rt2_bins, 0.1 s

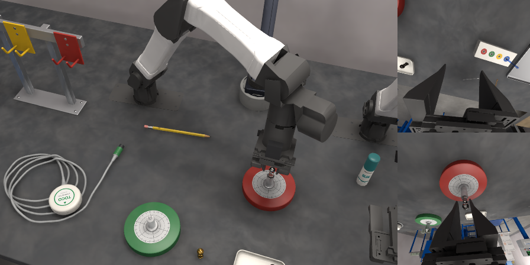R 277 61 75, 33 -3 -94, 9 100 0, 25. L 397 294 111, -3 -3 -100, 0 100 -3, 75. Camera 814 34 827, -62 -15 -77, -22 97 -2

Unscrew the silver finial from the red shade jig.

0 128 129 128 128 128 85 178 128 128 128 128 128 128 0
